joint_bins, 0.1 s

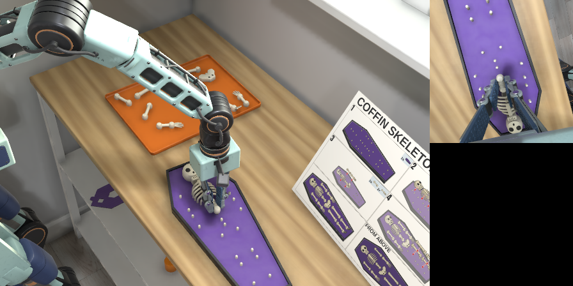R joints 55 55 20 87 -25 42 -106, 448 -373 852, 0 0 -100, -99 14 -1, 16. Torso joints 410. Base. Camera -65 -1081 1930, 41 57 -71, 81 -58 1

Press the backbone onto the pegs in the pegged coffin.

128 129 128 128 128 127 128 0 128 128 128 128
